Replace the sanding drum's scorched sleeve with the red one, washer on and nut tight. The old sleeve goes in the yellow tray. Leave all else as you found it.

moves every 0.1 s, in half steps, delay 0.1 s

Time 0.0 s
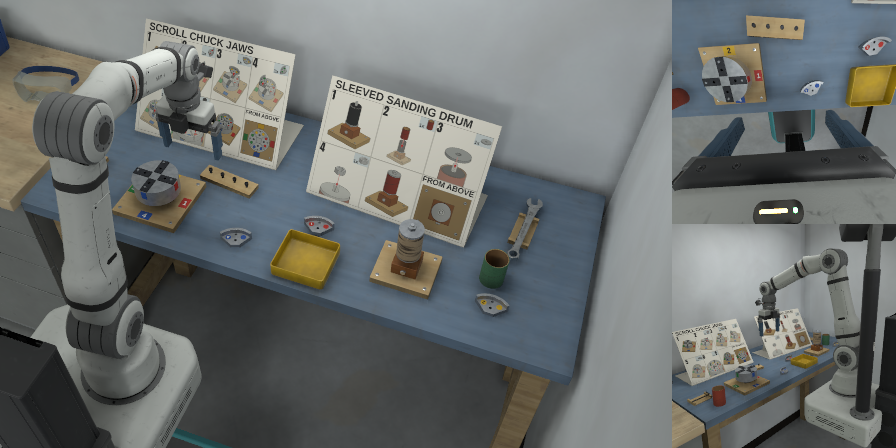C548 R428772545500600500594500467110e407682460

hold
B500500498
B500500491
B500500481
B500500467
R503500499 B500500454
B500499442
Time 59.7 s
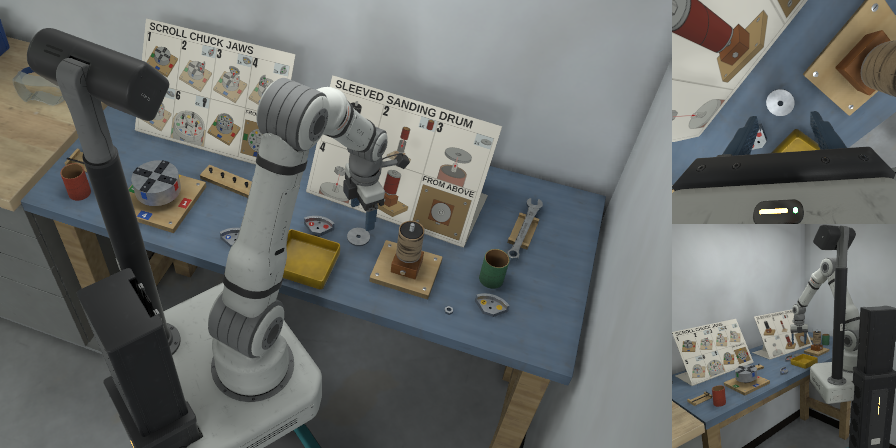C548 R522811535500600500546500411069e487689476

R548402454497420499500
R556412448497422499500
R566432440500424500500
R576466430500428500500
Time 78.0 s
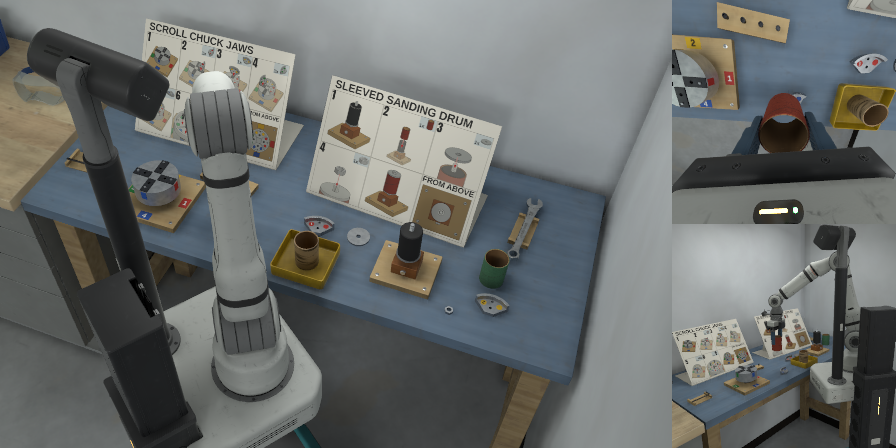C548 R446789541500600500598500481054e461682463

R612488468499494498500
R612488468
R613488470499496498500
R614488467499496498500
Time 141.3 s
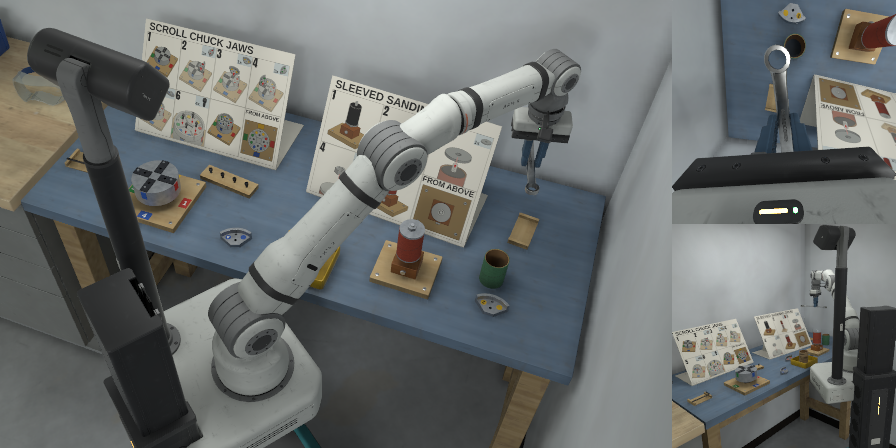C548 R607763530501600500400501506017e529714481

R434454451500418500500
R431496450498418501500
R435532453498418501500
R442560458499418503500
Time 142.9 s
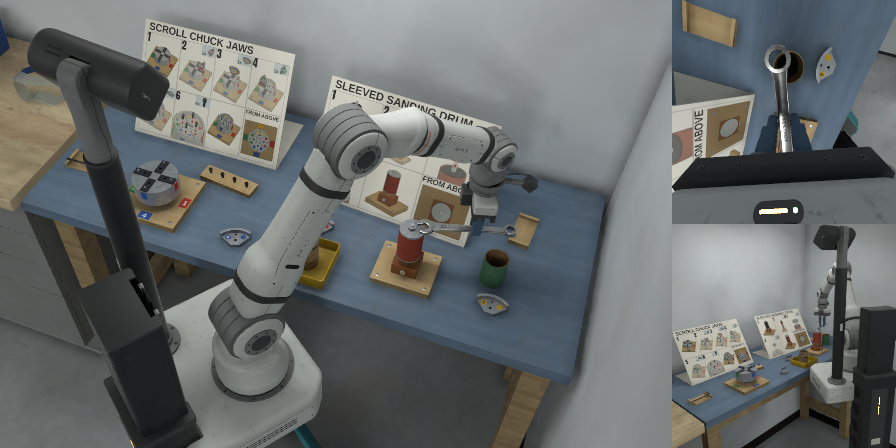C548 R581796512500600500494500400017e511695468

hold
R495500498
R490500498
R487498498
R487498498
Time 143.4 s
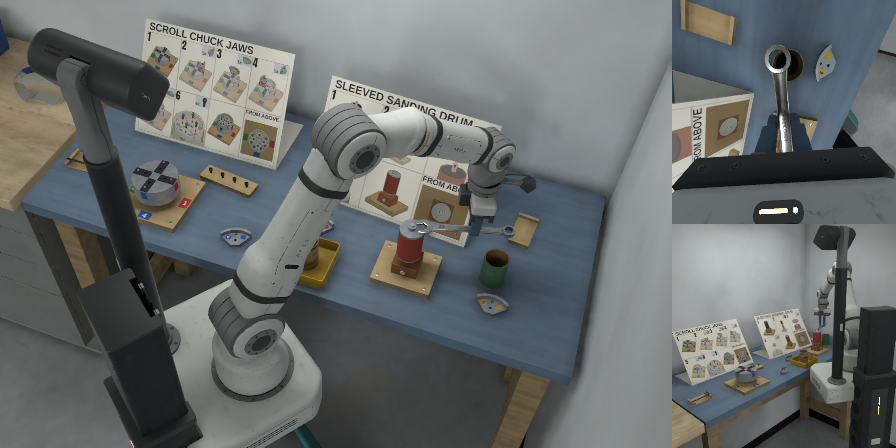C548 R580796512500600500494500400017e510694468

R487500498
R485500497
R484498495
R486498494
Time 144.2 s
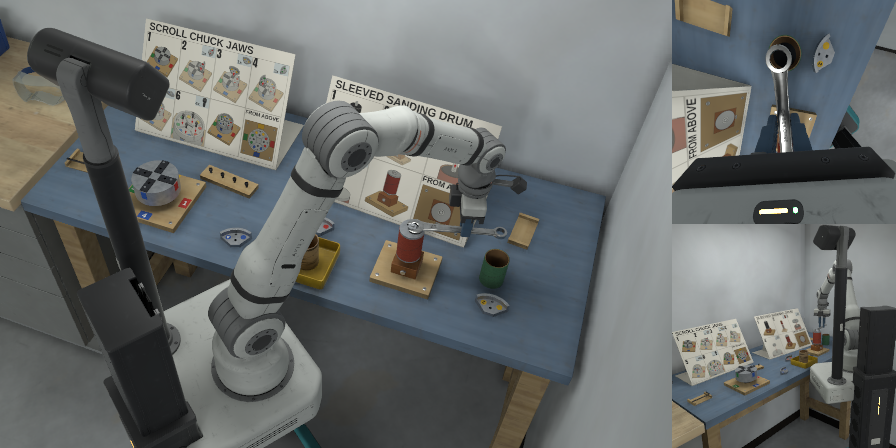C548 R575796511500600500493500400017e507692467

hold
hold
hold
R492498484498512501500
R491498471498526501500
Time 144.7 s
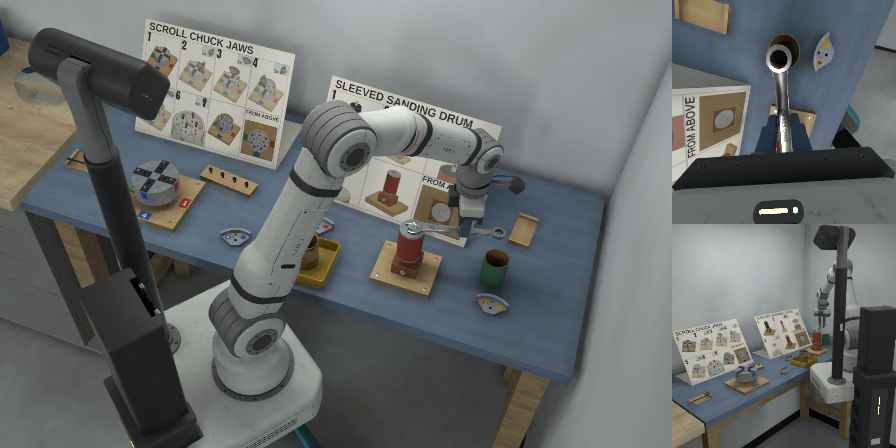C548 R575796511501600500493501400017e506692466

R488498464501534502500
R485500463501536502500
R483500464499536503500
R480500463499536503500
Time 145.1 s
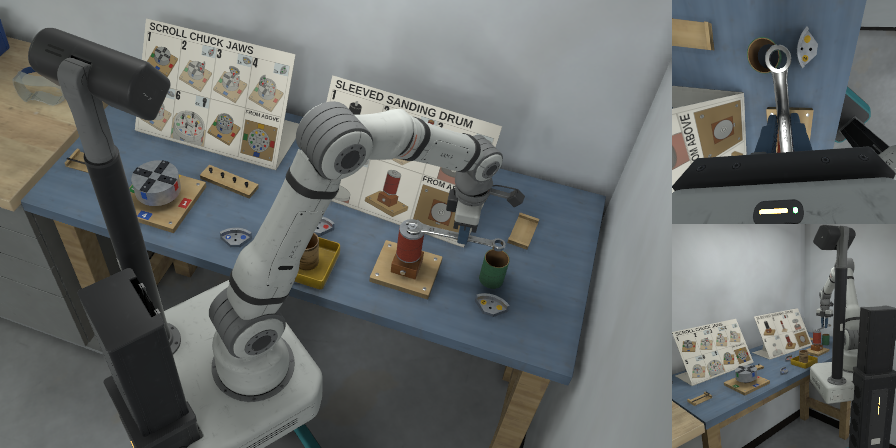C548 R574796505502600501472501404017e504690463

R477500465500534504500
R475500466499536503500
R473500467499536503500
R472500467499536503500
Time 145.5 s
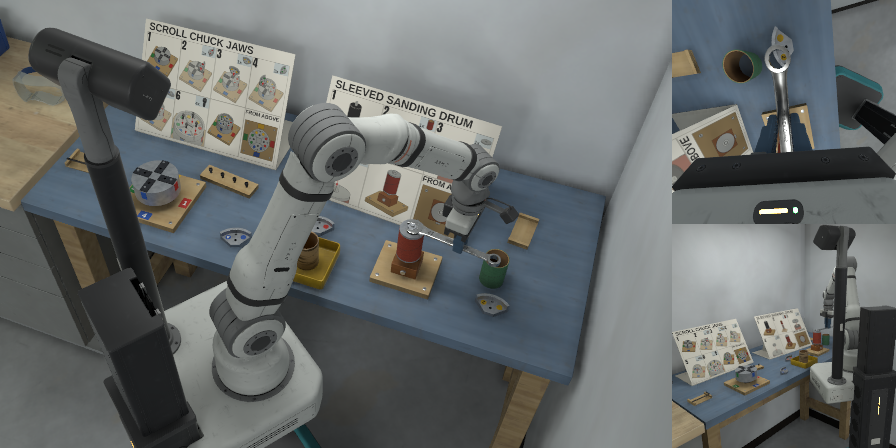C548 R571796499502600501449502414017e501688460

R468500469500536504500
R466500470500536504500
R463500472500538504500
R462500475498538505500
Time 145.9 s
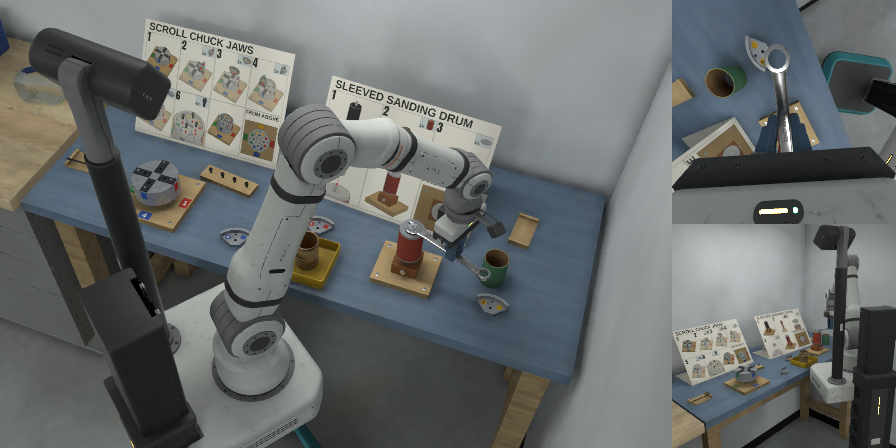C548 R568796493502600501429502430017e497686457

R460500476498538505500
R458500479498538505500
R456500480500538504500
R455500483500538504500
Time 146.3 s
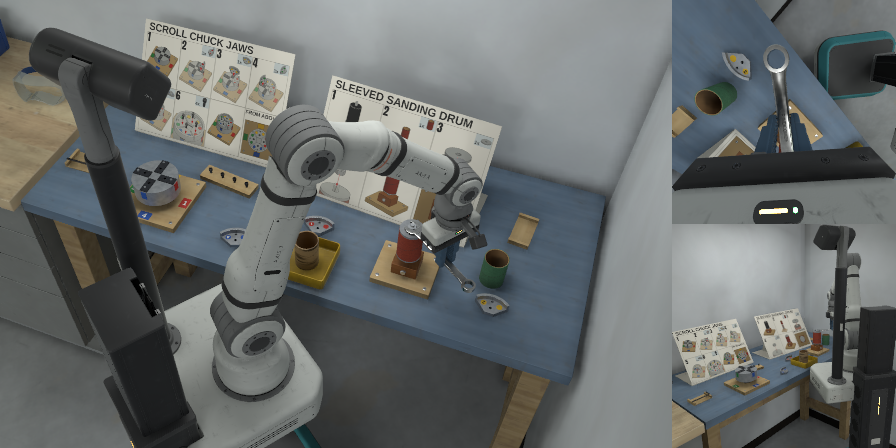C548 R562796489502600501413502450017e492684454

R451500485500538504500
R451500488498538505500
R450500490499538507500
R450500495501538506500
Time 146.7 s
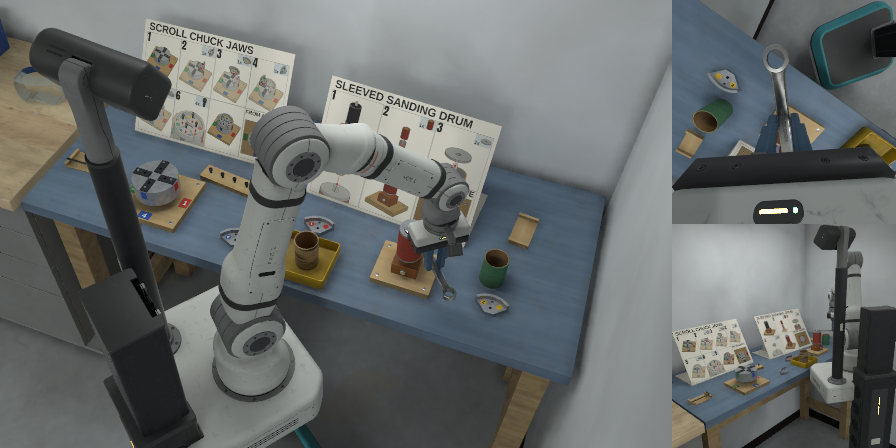C548 R556796486503600500404503473017e487682451

R449500497501538506500
R448500500501540506500
R447500503501540506500
R446500506501540506500
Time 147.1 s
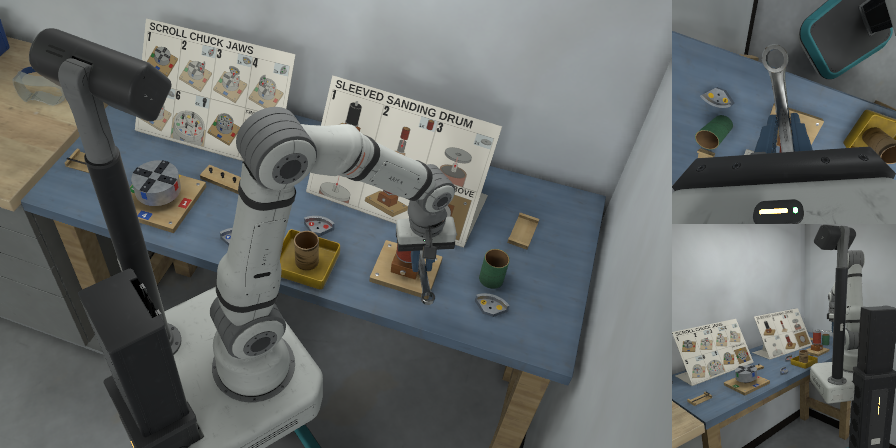C548 R550796485503600500400503498017e482681449

R447500510501540506500
R446500513503540505500
R448500516503540505500
R450500517504538507500
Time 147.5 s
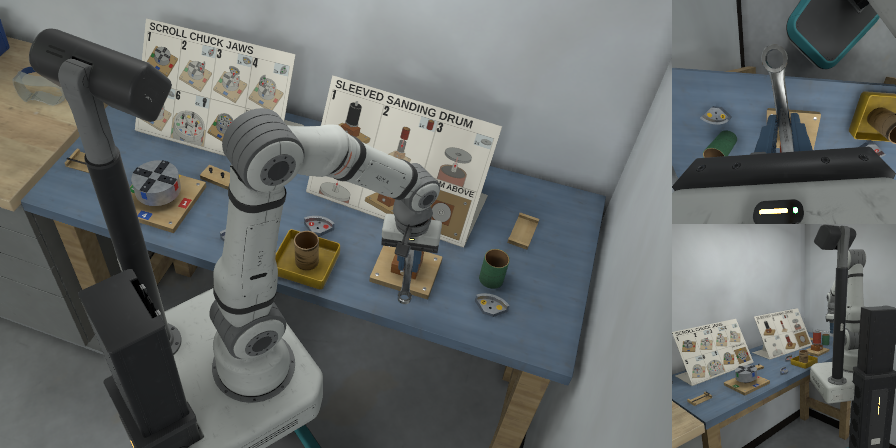C548 R543796485503600499403503523017e477681448

R461500516504526507500
hold
hold
hold
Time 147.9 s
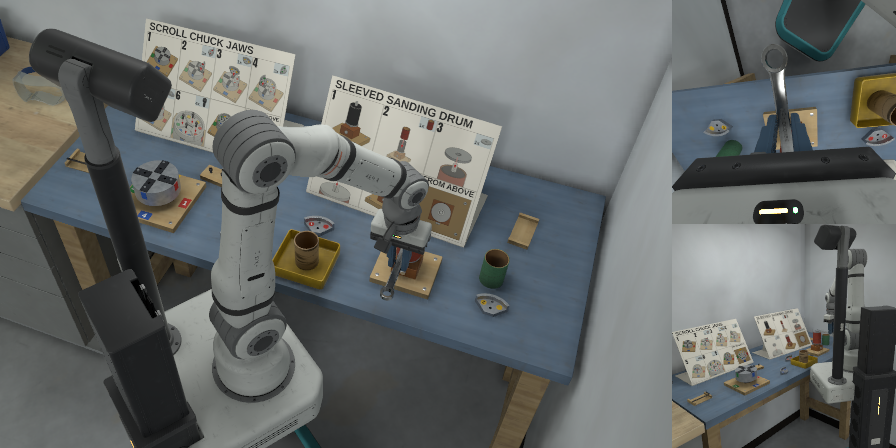C548 R539796486503600499408503539017e475680446

R489502508503496505500
R496502505503488505500
R502502504502484504500
R507502501502482504500
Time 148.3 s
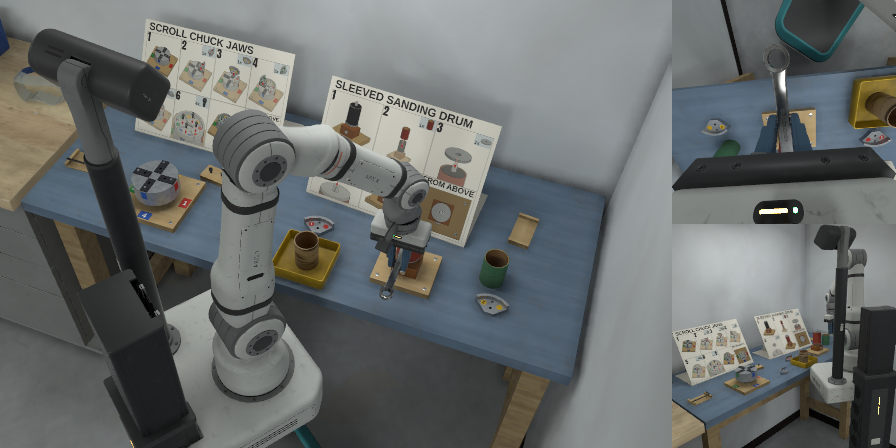C548 R538796486502600500407502536017e475680447

R507500496
R503498489
R498498483
R497498477
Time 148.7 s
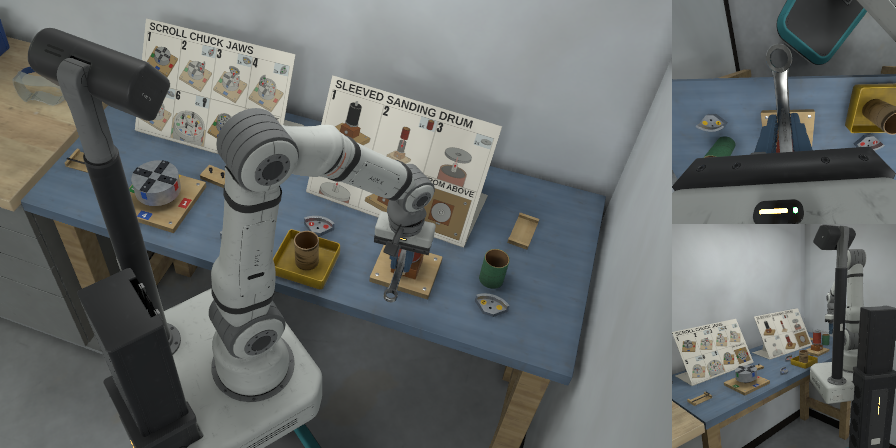C548 R540796485500600501404500529017e476680447

R498500474
R498496474
R498472483
R502444495
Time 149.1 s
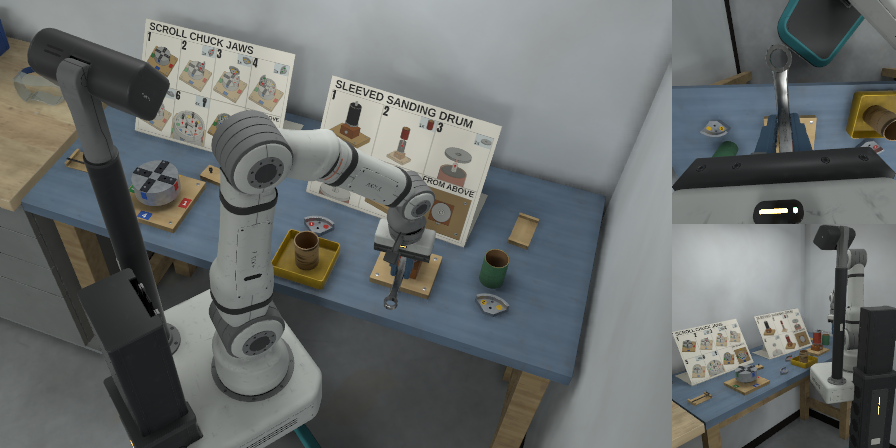C548 R539796480500600501404500529017e474680445

R509420504
R521412514500502500500
R548430531498504501500
R573460549498504501500
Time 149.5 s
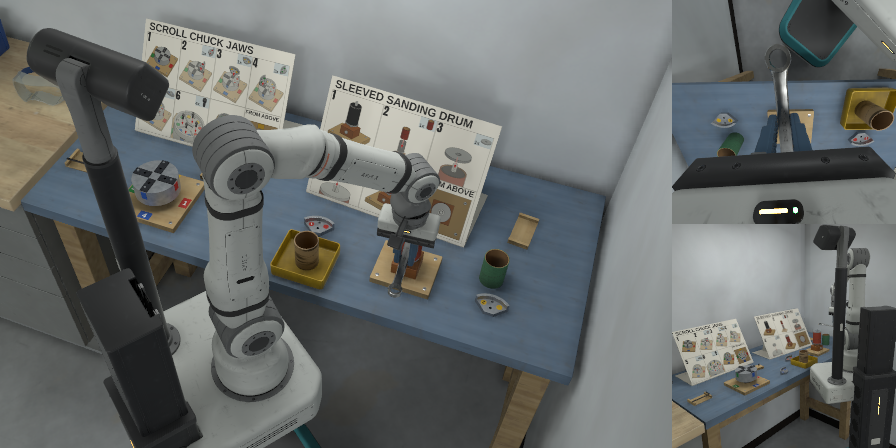C548 R541782481500600501404500529017e468680442

R589492562500504500500
R593506564502504499500
R592512563502506499500
R594514563
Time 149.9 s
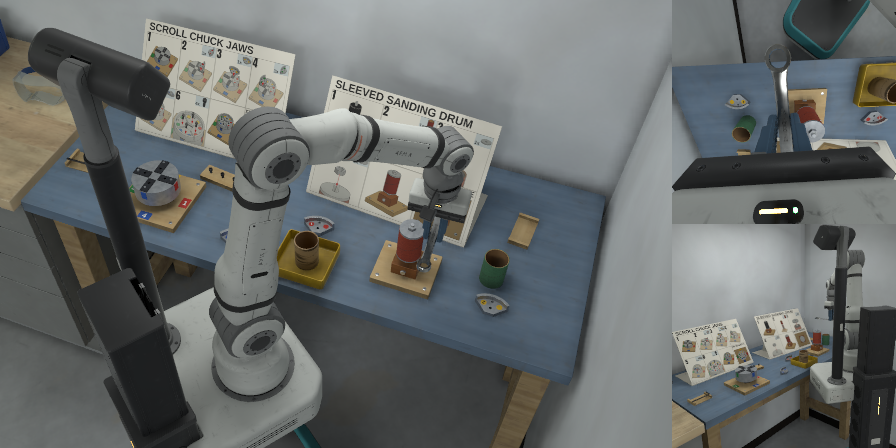C548 R557778492500600500405500531017e483682450

R594514563502506499500
R593514564501506497500
R591514565501506497500
R593516564
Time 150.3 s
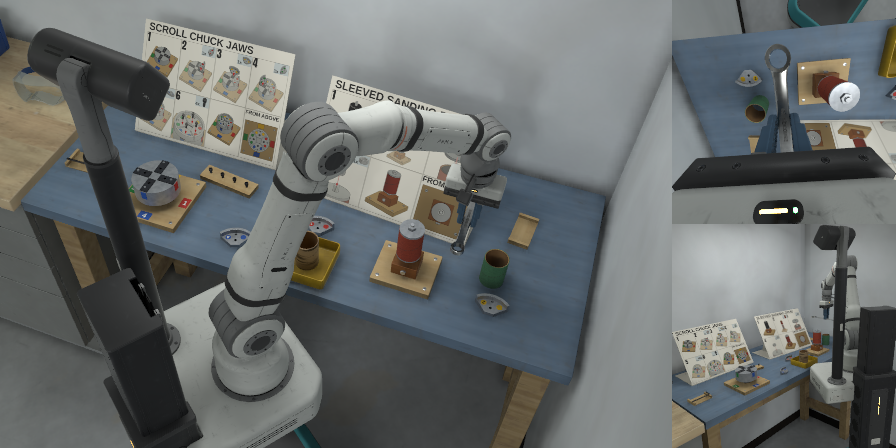C548 R576781504500600500406500535017e501688461

R593516564502504499500
R593518564502506499500
R589520566502506499500
R589524566500504500500
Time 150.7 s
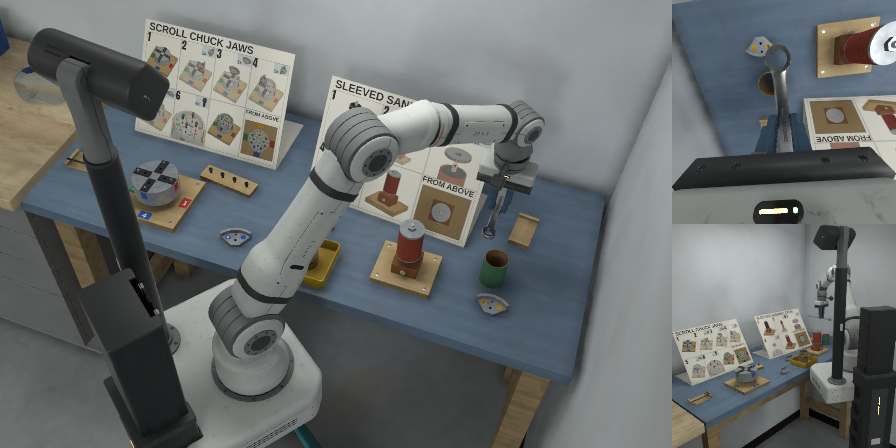C548 R594784518500600500408500538017e517700471

R585530566499504498500
R578540567501506497500
R564560561
R548578552502504499500
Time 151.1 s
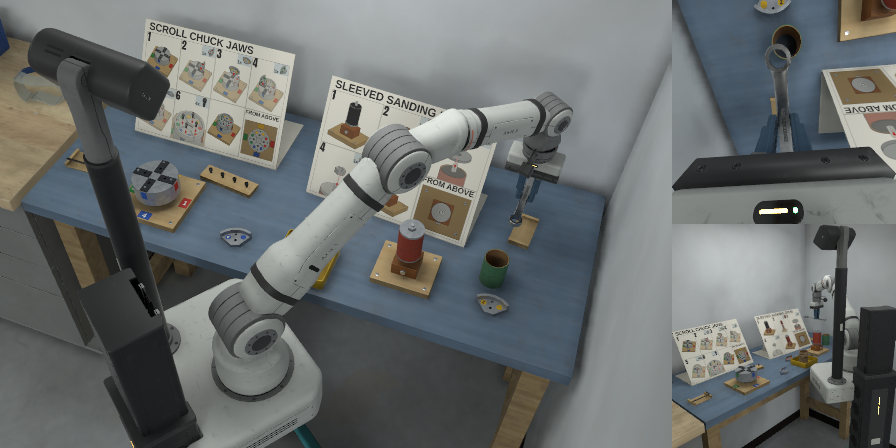C548 R611790531500600499409500542017e533719482

R528592533
R514596518502504499500
R505588504
R501578502
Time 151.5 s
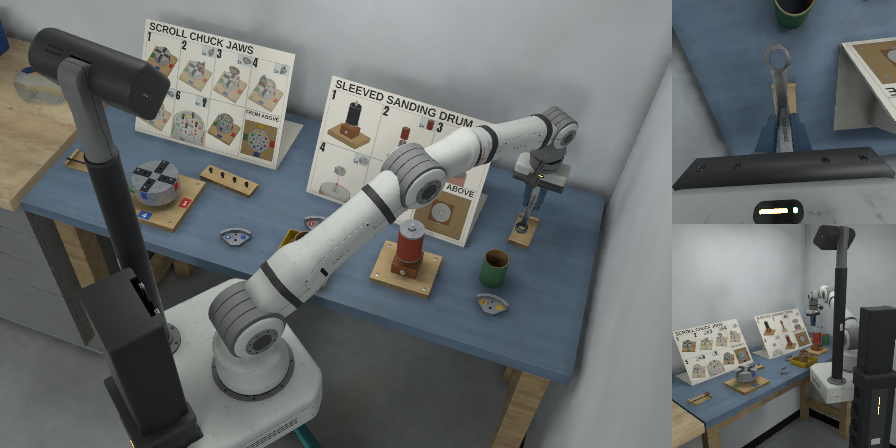C548 R618808539500600500410500544017e541734489

R500564500500502500500
R499552498
R499528498
hold
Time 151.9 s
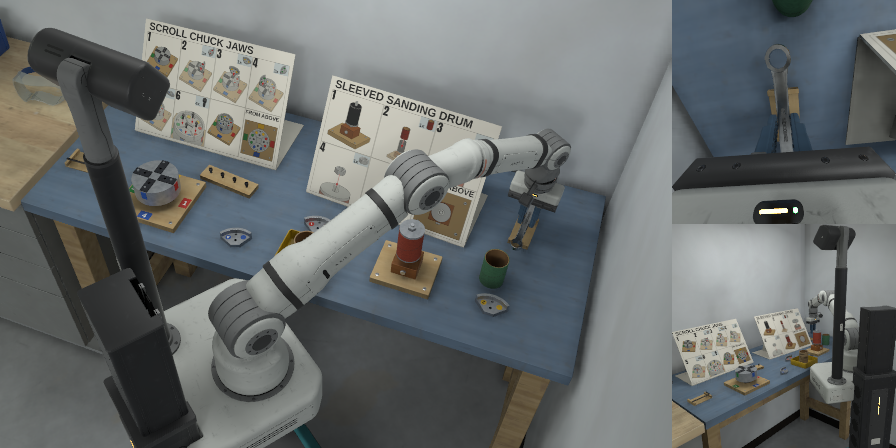C548 R618822539500600500411500545017e543739490

hold
hold
hold
R500510500
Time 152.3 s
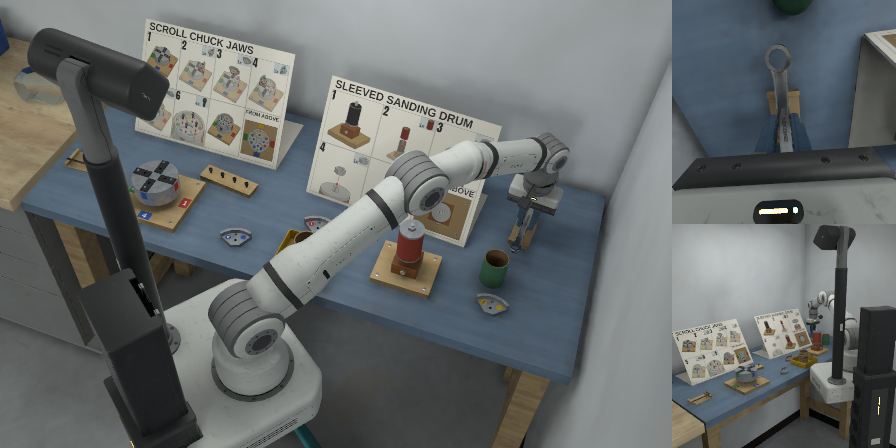C548 R618823539500600500411500545017e543740490

R500522500
R500530500
R500528500
R498522501
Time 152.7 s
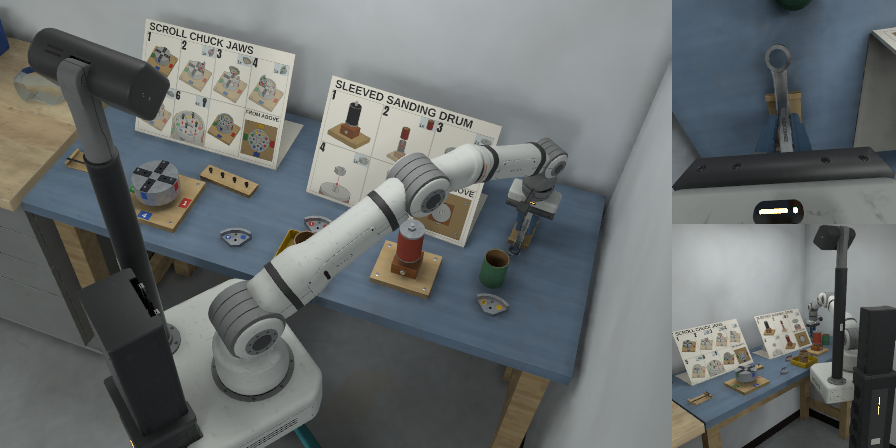C548 R618828539500600500411500545017e544741490

R500516500
hold
R499500498
hold
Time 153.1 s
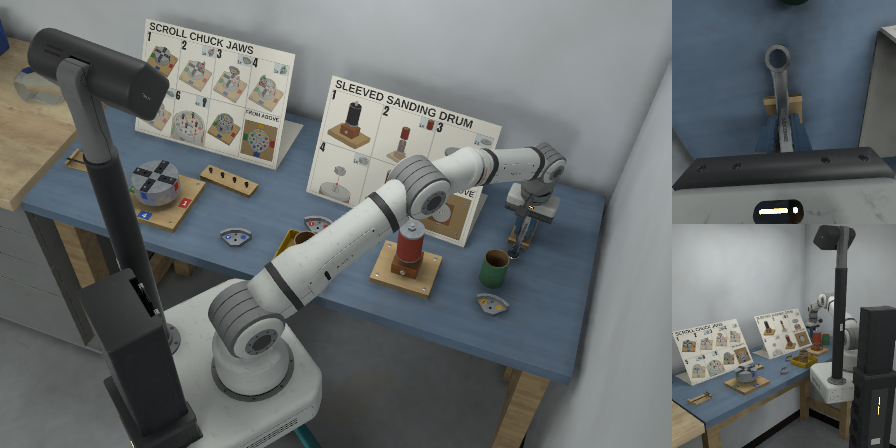C548 R618831539500600500411500545017e544743491

hold
hold
R500500500500500500522
hold
hold
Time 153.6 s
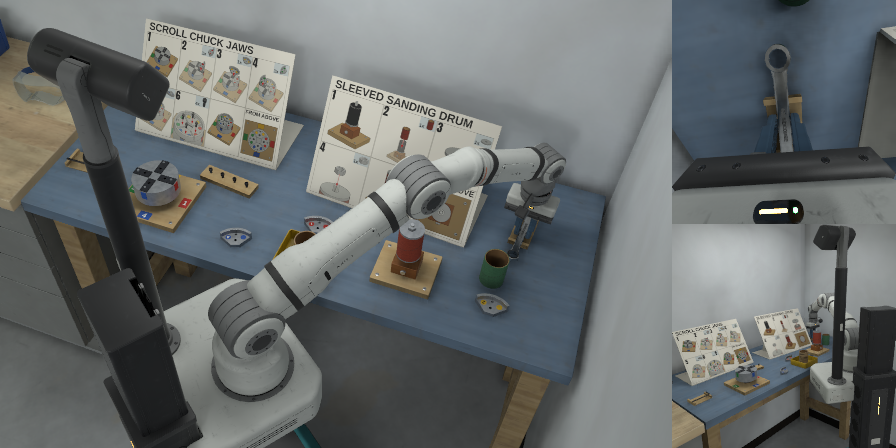C548 R618831539500600500411500545022e544743491

hold
hold
hold
R500482500
R497454499
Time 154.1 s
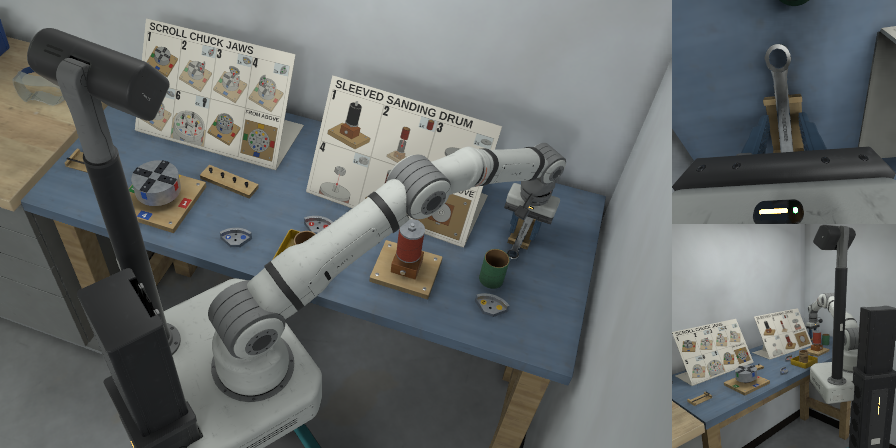C548 R618831539500600500411500545039e544743491

R493422495500500500540
R484404490500500500540
R476398484500500500540
R466400477500500500540
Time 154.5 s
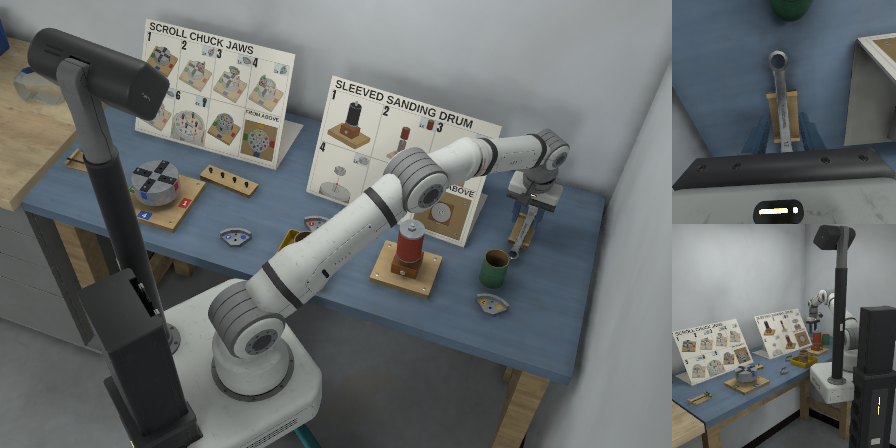C548 R617818538500600500411500545039e541735489

R459412474
R462422475
R466436479
R473448483
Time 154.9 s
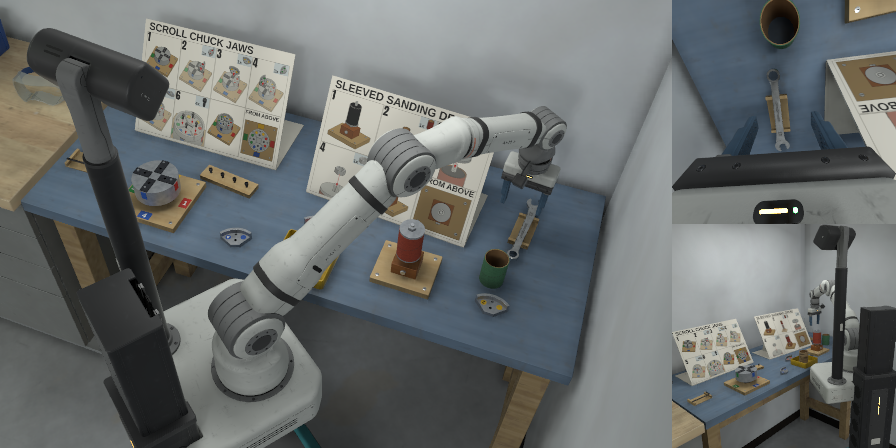C548 R610800533500600500411500545075e533720484

R480464488
R490482494
hold
hold
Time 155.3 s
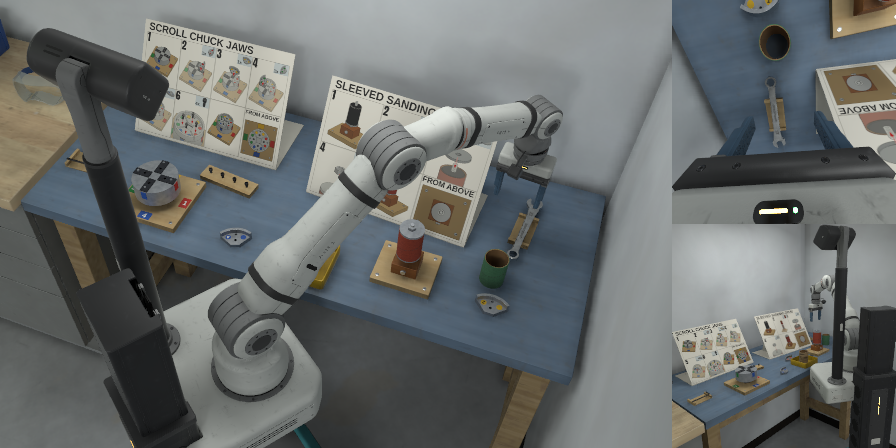C548 R606792531500600500411500545079e529714481

hold
hold
hold
hold
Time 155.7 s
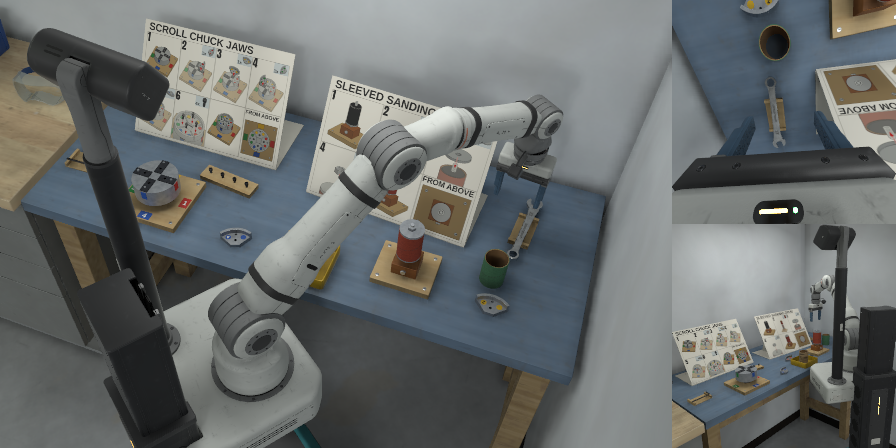C548 R606792531500600500411500545079e529714481

hold
hold
hold
hold
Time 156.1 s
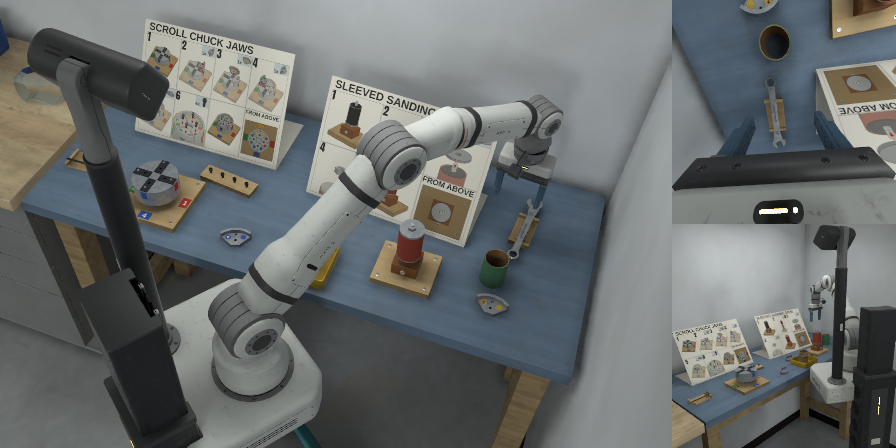C548 R606792531500600500411500545079e529714481

done
